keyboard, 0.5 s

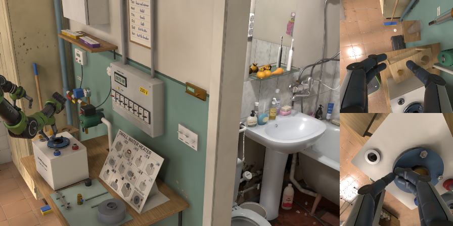R -662 971 1865, 1 100 0, 100 -1 3, 1, tips 0 -11 145, 12 5 146, -12 9 147. L -866 886 2090, 11 94 33, 91 -22 35, 42, tips 0 30 146, 12 -28 146, -12 -29 147. Base. Camera 1207, 0 40 92, 100 -1 0

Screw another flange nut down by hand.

R> d1 w1 e59 x1 thumb 0 2 0 index 0 -2 0 middle 0 -1 0
